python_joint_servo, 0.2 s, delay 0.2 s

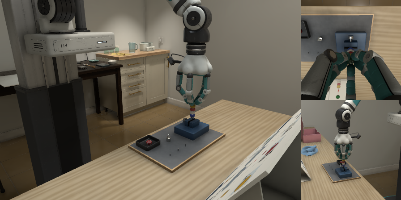R joints -10 48 89 0 43 -19, 645 109 128, 0 0 -100, 87 50 0, 14, tips 0 -15 147, 14 -5 147, 9 12 147, -9 12 146, -15 -4 147. Torso joints 791. Camera 976 -510 368, -60 73 -33, 77 64 -2
arm.servo_j([-0.182, 0.830, 1.553, 0.001, 0.758, -0.339])
arm.gripper.move(0.014)
arm.move_thumb(0.000, -0.015, 0.147)
arm.move_index(0.014, -0.005, 0.147)
arm.move_middle(0.009, 0.012, 0.147)
arm.move_ring(-0.009, 0.012, 0.146)
arm.move_little(-0.015, -0.004, 0.147)
torso.move(0.791)

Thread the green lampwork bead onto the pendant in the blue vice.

arm.servo_j([-0.182, 0.820, 1.558, 0.001, 0.763, -0.339])
arm.gripper.move(0.022)
arm.move_thumb(0.000, -0.020, 0.147)
arm.move_index(0.019, -0.007, 0.147)
arm.move_middle(0.012, 0.016, 0.147)
arm.move_ring(-0.012, 0.017, 0.146)
arm.move_little(-0.019, -0.006, 0.147)
